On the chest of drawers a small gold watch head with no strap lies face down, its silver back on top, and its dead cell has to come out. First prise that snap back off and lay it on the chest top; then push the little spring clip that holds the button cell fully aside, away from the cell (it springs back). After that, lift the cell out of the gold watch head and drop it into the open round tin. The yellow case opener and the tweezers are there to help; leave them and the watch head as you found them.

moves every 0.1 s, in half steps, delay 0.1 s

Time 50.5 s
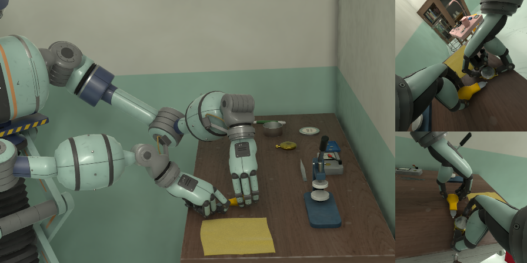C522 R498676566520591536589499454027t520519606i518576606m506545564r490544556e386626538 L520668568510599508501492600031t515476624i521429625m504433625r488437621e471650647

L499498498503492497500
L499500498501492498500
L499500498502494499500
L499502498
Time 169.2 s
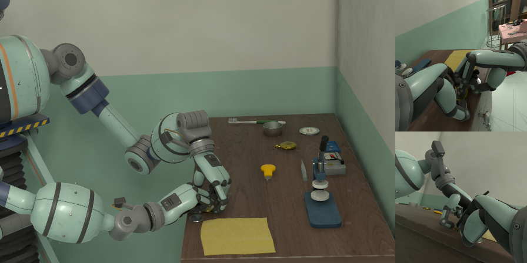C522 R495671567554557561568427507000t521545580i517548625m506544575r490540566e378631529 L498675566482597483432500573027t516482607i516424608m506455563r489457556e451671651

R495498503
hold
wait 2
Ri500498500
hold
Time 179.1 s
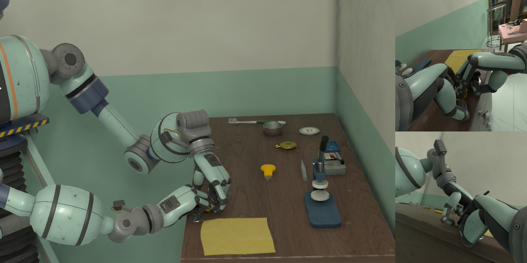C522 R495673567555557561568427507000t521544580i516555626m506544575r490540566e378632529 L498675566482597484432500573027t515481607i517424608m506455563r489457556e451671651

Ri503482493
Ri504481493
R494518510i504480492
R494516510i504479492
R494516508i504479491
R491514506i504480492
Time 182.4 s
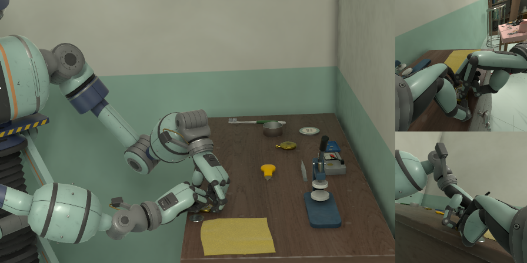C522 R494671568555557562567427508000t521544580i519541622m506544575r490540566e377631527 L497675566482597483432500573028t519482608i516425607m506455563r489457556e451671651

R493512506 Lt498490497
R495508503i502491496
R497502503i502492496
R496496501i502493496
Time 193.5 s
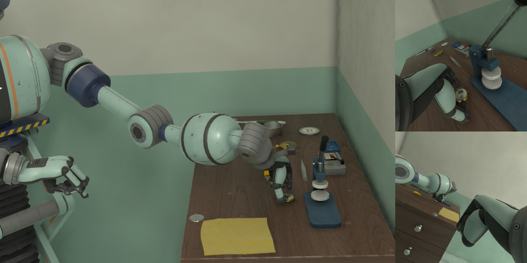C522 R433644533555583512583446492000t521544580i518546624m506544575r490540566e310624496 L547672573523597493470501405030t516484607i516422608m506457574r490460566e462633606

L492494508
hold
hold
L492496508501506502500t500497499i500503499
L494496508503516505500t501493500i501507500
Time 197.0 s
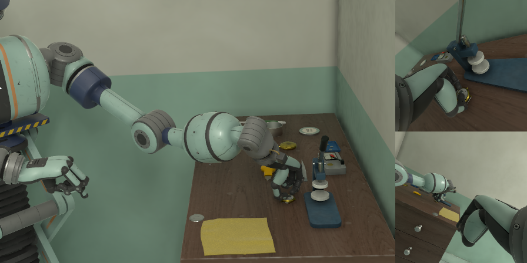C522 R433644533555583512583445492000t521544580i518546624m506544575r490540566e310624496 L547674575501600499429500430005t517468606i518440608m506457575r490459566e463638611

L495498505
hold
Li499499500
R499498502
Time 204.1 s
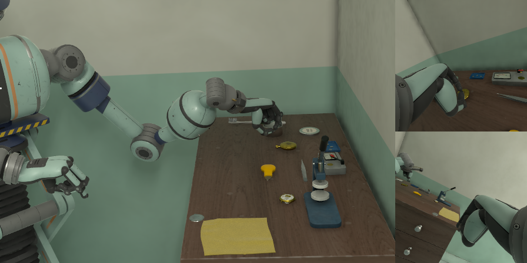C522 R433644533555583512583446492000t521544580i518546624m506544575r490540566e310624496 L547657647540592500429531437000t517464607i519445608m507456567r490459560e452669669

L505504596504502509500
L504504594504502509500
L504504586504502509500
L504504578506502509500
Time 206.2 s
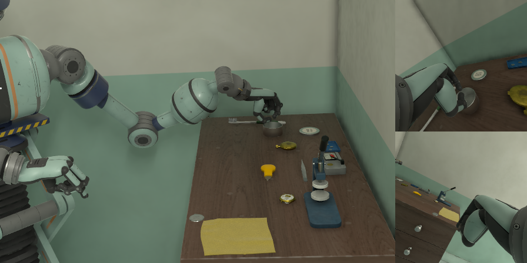C522 R433644533555583512583446492000t521544580i518546624m506544575r490540566e310624496 L550664686529595505423527442001t517466607i518443608m507456567r490459561e446667690

L497484503t500509500i499491500m500501503r500501503
L497474503t500505499m499499503r500500502e521482501
L495468503
L493464504m500499502r500500501
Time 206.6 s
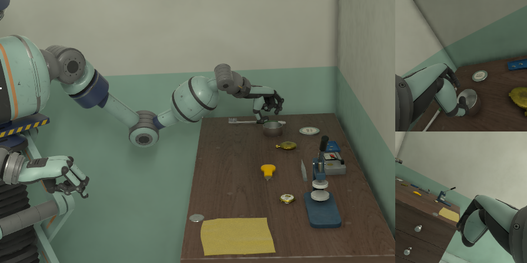C522 R433644533555583512583446492000t521544580i518546624m506544575r490540566e310624496 L549661687529595505423527441016t517475607i517432608m506457572r490460565e447665691

L490464503
L494474502
hold
hold
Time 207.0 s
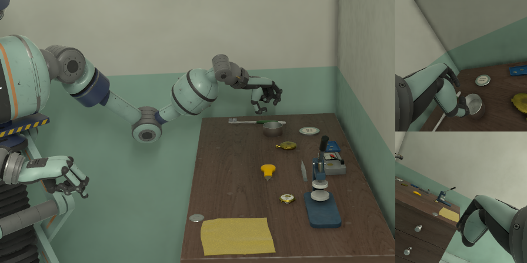C522 R433644533555583512583446492000t521544580i518546624m506544575r490540566e310624496 L548654687530595505423527442017t517476606i517431608m506456574r490460566e449663692

hold
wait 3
L497502503
hold
hold
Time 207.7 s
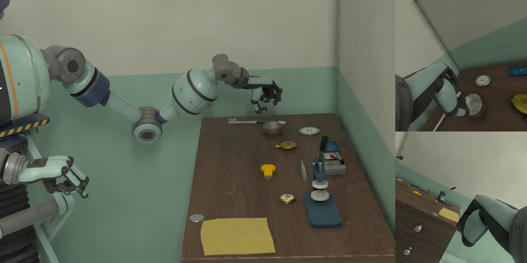C522 R433644533555583512583446492000t521544580i518546624m506544575r490540566e310624496 L548655687529595505423527442017t517476606i517431608m506456574r490460566e449663692

L498498501
hold
L495486495t499503500i499496499
L486464487t499507500i499493499
L477444469501502498500t499510502i499491501
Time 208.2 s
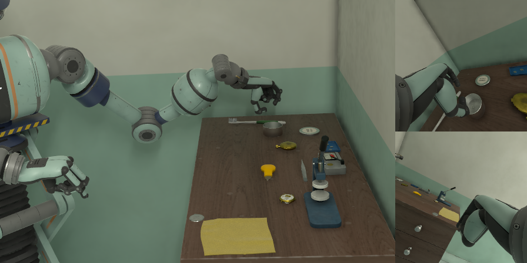C522 R433644533555583512583446492000t521544580i518546624m506544575r490540566e310624496 L548654687529595505423527442019t517476606i517430608m506456574r490460566e449663692

L468434448502506493500t498511507i498490507
L463436431503512487500t499511512i499490512
L462448419504516482500t499510514i499490514e511498487
L463460413503518481500t500506509e505504486
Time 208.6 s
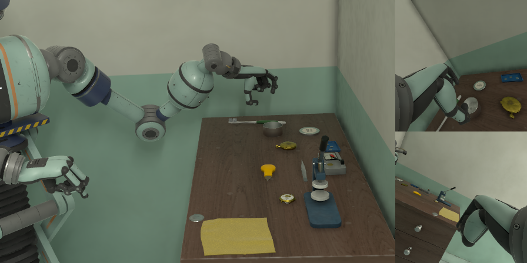C522 R433644533555583512583446492000t521544580i518546624m506544575r490540566e310624496 L543642677534594505423532445039t515490614i515416615m506456574r490460566e452661690

L464466417503518479500t500502504e504506484
L466470426501518481500
L472474439502516485500i501501500
L479478452503512487500t500501500
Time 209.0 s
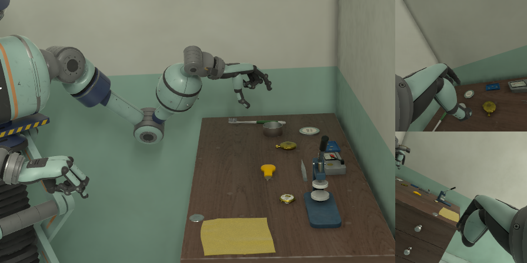C522 R433644533555583512583446492000t521544580i518546624m506544575r490540566e310624496 L536634659548588503422544456047t515495623i514410624m506456574r490460566e452663688

L484484463501508489500
L488490476500506494500
L494494491
hold
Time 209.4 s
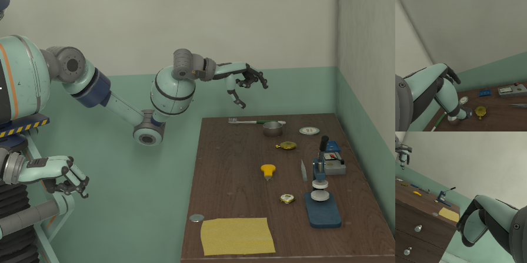C522 R433644533555583512583446492000t521544580i518546624m506544575r490540566e310624496 L533630650555583501423551462048t515496623i515411624m506456574r490460566e452664686

hold
hold
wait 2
Rt499500508i499510503m500500504r500500501
Rt498492529i499524505m499501520r500498513
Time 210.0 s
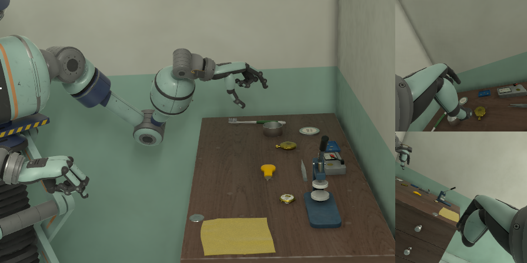C522 R433644533555583512583446492000t521544582i517548625m506543576r490540566e310624496 L533630650555584501423551462048t515496623i515411624m506456574r490460566e452664686

Rt495468542i501547502m498522541r499507537
Rt495451532i503544499m498555543r497544552
Rt496454513i504535496m499553527r498561539
Ri503519496m500537508r499550515
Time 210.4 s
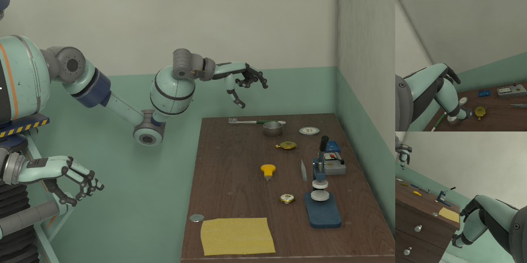C522 R433644533555583512583446492066t516506625i519592628m504580624r488565618e310624496 L533630650555584501423551462048t515496623i515411624m506456574r490460566e452664686

Rt500489498m500516500r500526500
Rr500512498
Rm500503499
hold
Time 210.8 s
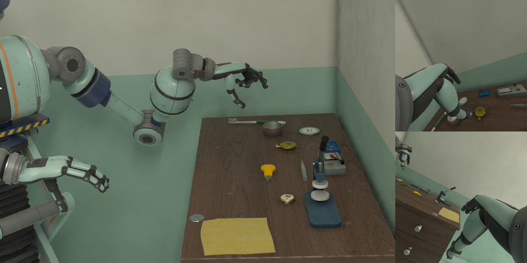C522 R433644533555583512583446492096t515488623i521604625m504605626r488605622e310624496 L533630650555584501423551462048t515496623i515411624m506456574r490460566e452664686

hold
hold
hold
hold
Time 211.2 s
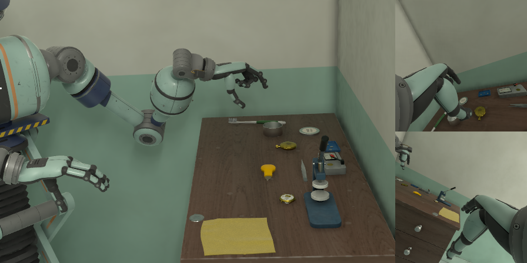C522 R433644533555583512583446492096t515488623i521604625m504606625r488606622e310624496 L533630650555584501423551462048t515496623i515411624m506456574r490460566e452664686

hold
hold
hold
hold
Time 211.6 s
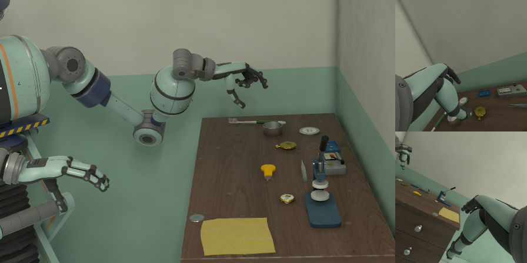C522 R433644533555583512583446492096t515488623i521604625m504606625r488606622e310624496 L533630650555584501423551462048t515496623i515411624m506456574r490460566e452664686

done
